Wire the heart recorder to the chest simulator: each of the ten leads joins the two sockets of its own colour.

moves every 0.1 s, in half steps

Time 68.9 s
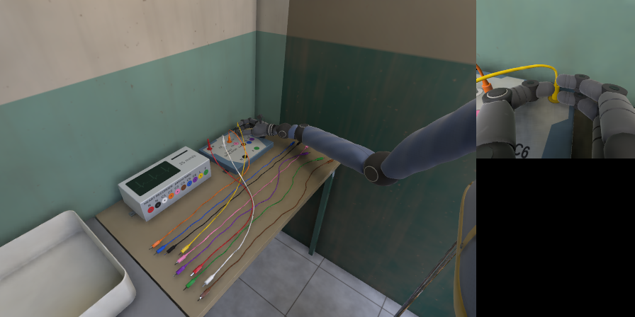C537 R496678560412515545546500589003t500487659i515510660m485514661e620645423

Rt500494500i500507500m500504499
Rt500493500i500508500m500505499
Ri500506501m500505500
Rm500505500
R502496496
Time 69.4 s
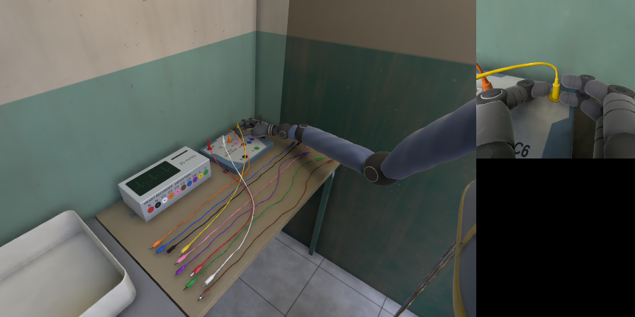C537 R496679560412515545546500589015t500480658i515518660m485518659e620645422

R504494495t500498500i500502500m500505501
R521484487
R537468478503500497500m500504501
R542444476522506488500m500500501
R542428476542514476500m500498500
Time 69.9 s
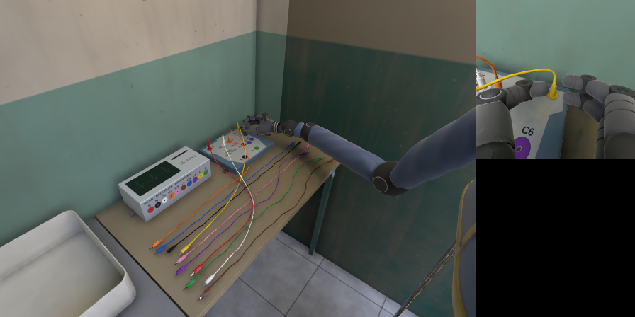C537 R504671556415517550548487587020t500478658i515520660m485522661e626651415

R546428473549518466500
R552434474545518460500
R563454472536518454500
R572476471529518449500
R579492472520516446500e568510487
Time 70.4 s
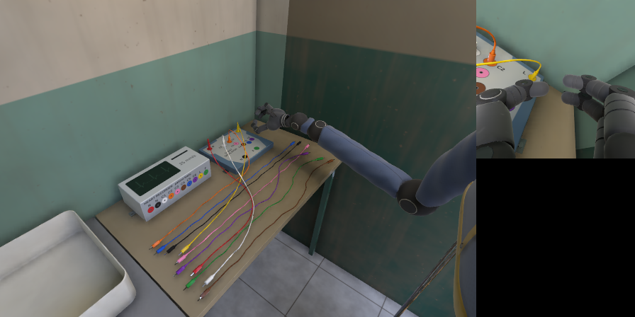C537 R521660549434529569544440567019t500478658i515520660m485520660e643659401

R578500474511516442500e562500508
R578504474502514438500e554490527
R576504473494510437500e548480546
R578506474486506438500e543472563
R577506475482502439500
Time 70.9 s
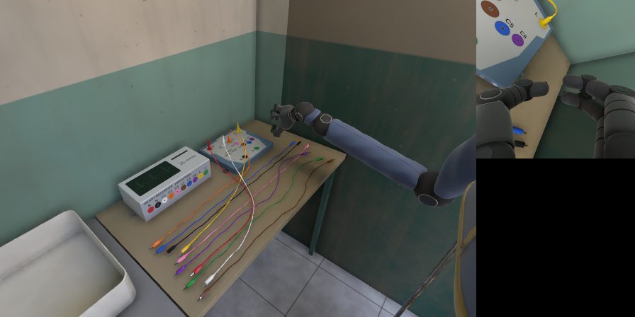C537 R543663542466561572511427567019t500478658i515520660m485520660e659656408

R578506478479496441500
R578506478477492445500
R576508477478484448500
R578508478479476450500
R579512476482468454500
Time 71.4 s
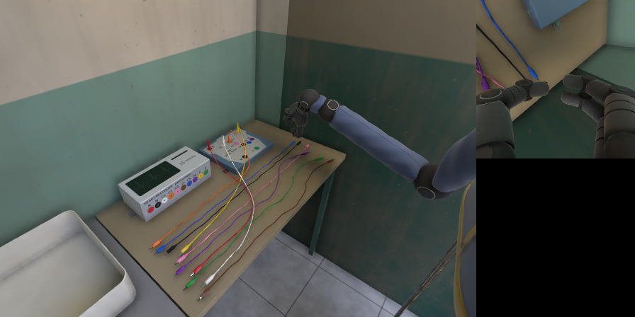C537 R564666536492582556467445577019t500478658i515520660m485520660e661653414

R579516476483462456500
R575520477484460461500
R570520477484458465500
R558516481485466474500
R545512486486476481500
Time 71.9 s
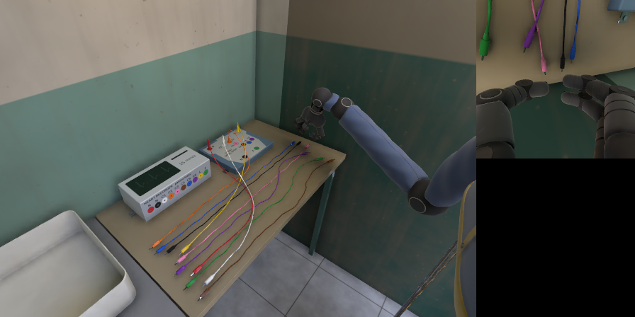C537 R583672529500590543429470564019t500478658i515520660m485520660e652659401

R523506492491488490500
R508500497495496496500
hold
hold
R496518498486496497500
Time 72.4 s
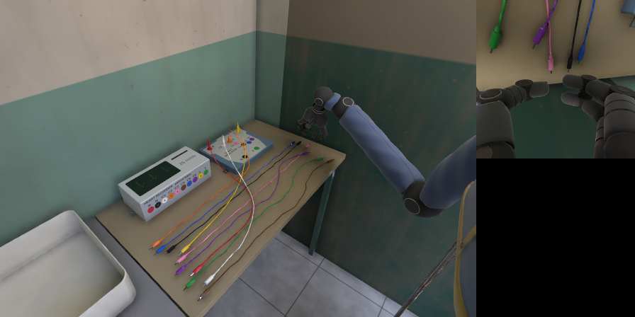C537 R585673529502592539426475562019t500478658i515520660m485520660e647659400

R491538496472492495500
R484546496467492497500
R486546497467492495500
R489546495476494496500
R494546493486496498500
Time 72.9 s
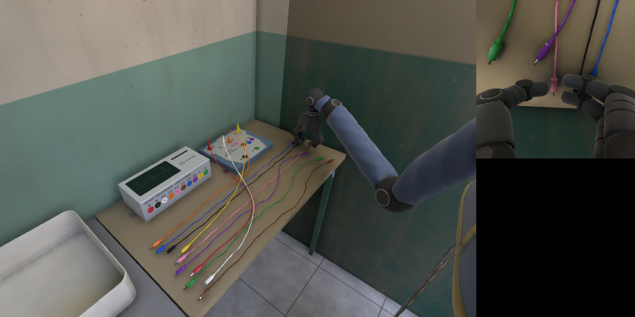C537 R582687528502599513421494561019t500478658i515520660m485520660e625656402

R500538496
R502526496
R500512496
R499502497
R499500497
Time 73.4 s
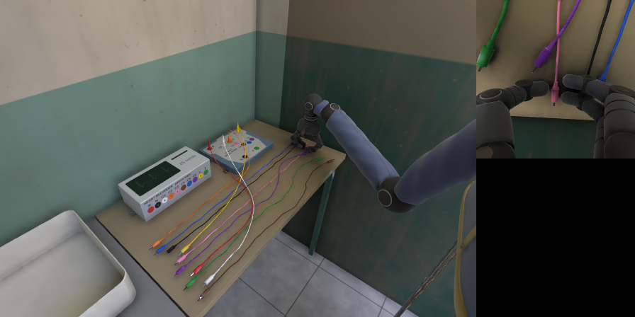C537 R582692528502599512421494561019t500478658i515520660m485520660e627656402

hold
Rt500503500i500497500m500497500
R500498500t500502499i500499499m500499499
R502498501t500504498i500497499m500497499
Rt500505497i500496498m500496498
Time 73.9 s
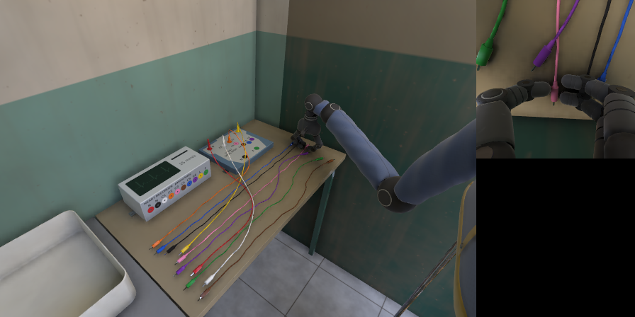C537 R582692528502599512421494561013t500482657i515518659m485517659e627656403

Rt500506498i500495499m500496499
Ri500496498m500496499
Rt500503499i500496499
Rt500503499m500497499
Ri500497500m500496499
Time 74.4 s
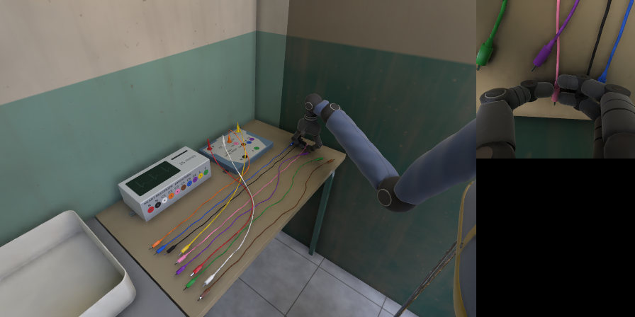C537 R582692528502599512421495561004t500486656i515512657m485514658e627656403

Rt500504499
Ri500498500m500495499
Ri500498500
Rt500505498i500497499
Rm500494498
hold
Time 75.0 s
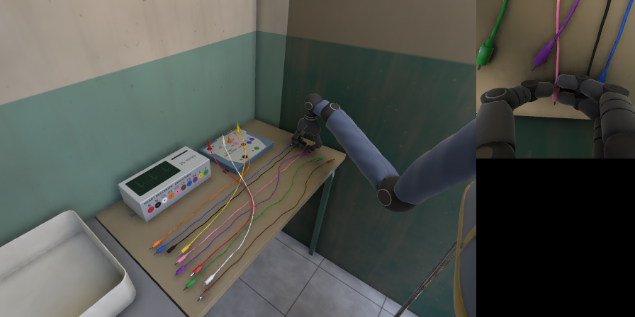C537 R582692528502599512421495561004t500486657i515511658m485514659e627656403

R501496498
hold
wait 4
R501486498t500508496i500494498m500492497
R499470497t500509495i500494497m500491496
R500450496507502499500
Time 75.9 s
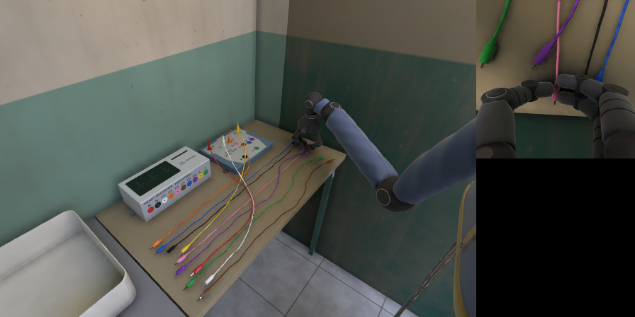C537 R582690529502599512421495561003t500487657i515511659m485514660e625656403

R502434496516506498500t500510495i500493497m500490496
R503426497532514502500
R500424494544522509500
R487428490546526519500
R471438490543526526500
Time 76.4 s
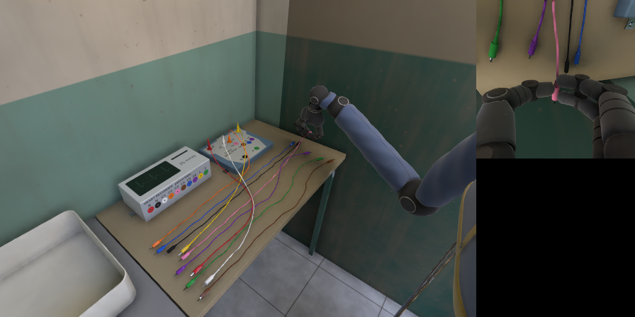C537 R581671528501591541432471567003t500487658i515510660m485514660e648659401

R454452490538524533500
R445468492532520539500
R437478491525518545500
R431482489522518552500
R427486487518516557500
